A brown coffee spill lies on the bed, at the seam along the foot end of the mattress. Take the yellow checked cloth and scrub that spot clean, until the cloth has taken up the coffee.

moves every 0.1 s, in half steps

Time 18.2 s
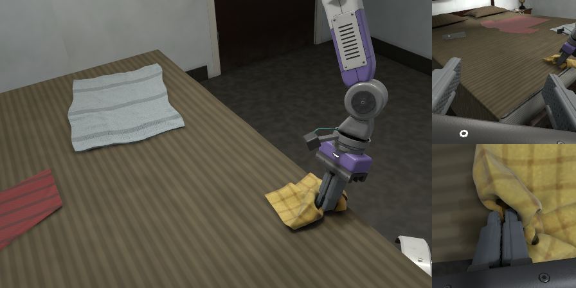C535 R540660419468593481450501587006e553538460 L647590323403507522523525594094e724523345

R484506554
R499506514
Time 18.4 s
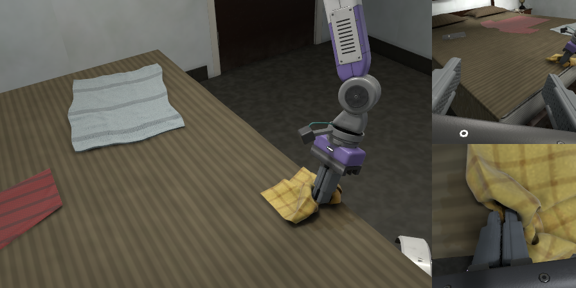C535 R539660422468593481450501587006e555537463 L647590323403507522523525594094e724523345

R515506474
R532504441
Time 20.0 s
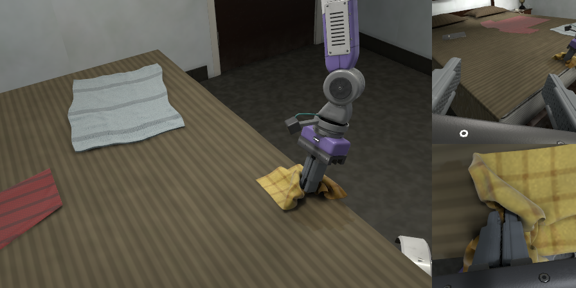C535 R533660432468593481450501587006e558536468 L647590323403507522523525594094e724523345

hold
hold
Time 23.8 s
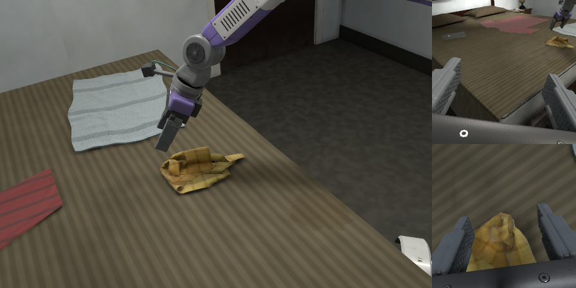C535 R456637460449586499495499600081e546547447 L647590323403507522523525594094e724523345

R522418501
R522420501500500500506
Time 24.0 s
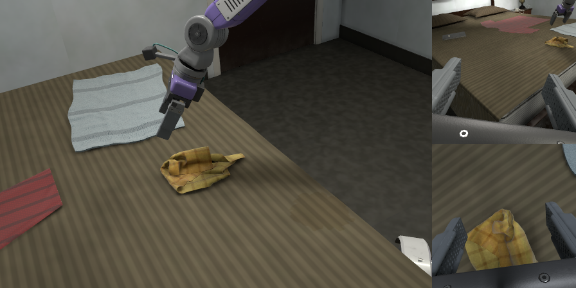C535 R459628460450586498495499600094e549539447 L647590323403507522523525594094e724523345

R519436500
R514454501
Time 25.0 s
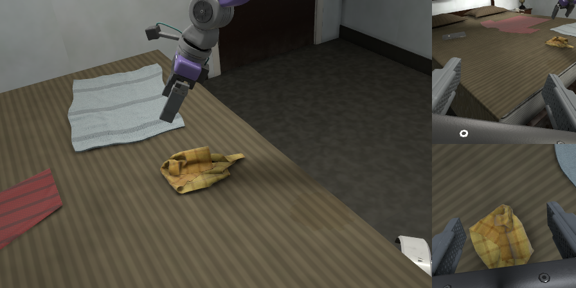C535 R461620460450586498495499600094e553530446 L647590323403507522523525594094e724523345

hold
hold
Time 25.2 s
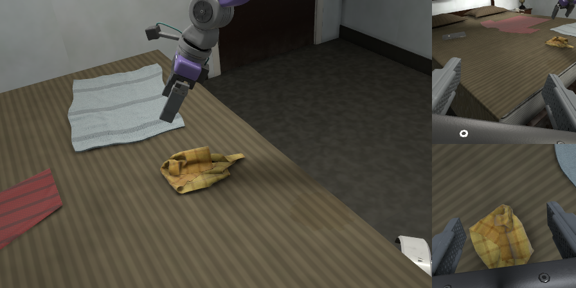C535 R461620460450586498495499600094e553530446 L647590323403507522523525594094e724523345

hold
hold
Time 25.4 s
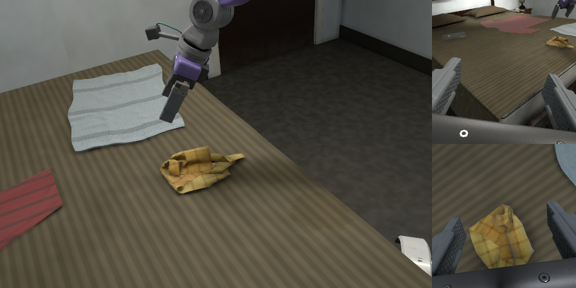C535 R461620460450586498495499600094e553530446 L647590323403507522523525594094e724523345

hold
hold
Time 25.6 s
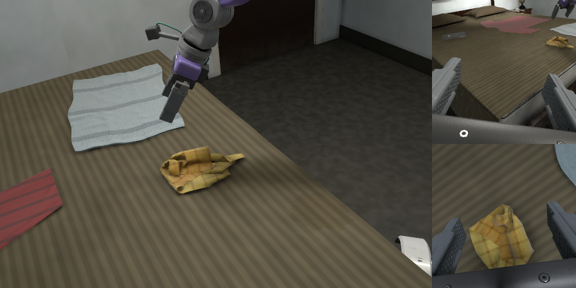C535 R461620460450586498495499600094e553530446 L647590323403507522523525594094e724523345

hold
hold
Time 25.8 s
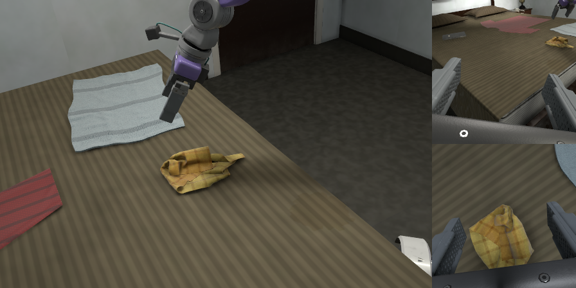C535 R461620460450586498495499600094e553530446 L647590323403507522523525594094e724523345

done
